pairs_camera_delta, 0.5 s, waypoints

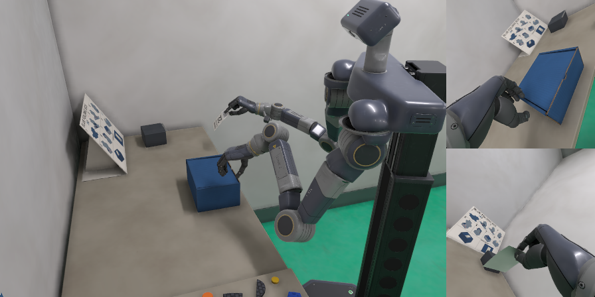R 20 -174 1730, -85 39 36, -51 -77 -39, 0, tips 16 42 123, 18 52 125, 6 45 62, -10 43 56, -22 42 51. L 31 87 1310, -19 86 48, 92 32 -21, 31, tips 15 -24 125, 21 -69 125, 4 -70 125, -12 -70 122, -27 -73 109. Base. Camera 816, -2 -89 -46

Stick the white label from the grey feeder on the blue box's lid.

R: position x=-20 y=+46 z=-108 rotation rx=-0.4 ry=-4.7 rz=-3.1 thumb thumb_x=+6 thumb_y=+11 thumb_z=-4 index index_x=+1 index_y=-14 index_z=-6 middle middle_x=+0 middle_y=+0 middle_z=+0 ring ring_x=+0 ring_y=+0 ring_z=+0 little little_x=+0 little_y=+0 little_z=+0 | L: position x=-58 y=-16 z=+21 rotation rx=-6.3 ry=+17.4 rz=-10.4 grip=-1 thumb thumb_x=+0 thumb_y=+0 thumb_z=+0 index index_x=+0 index_y=+0 index_z=+0 middle middle_x=+0 middle_y=+0 middle_z=+0 little little_x=+0 little_y=+0 little_z=+0 | base forward=+0 left=+0 turn_left=+0.0
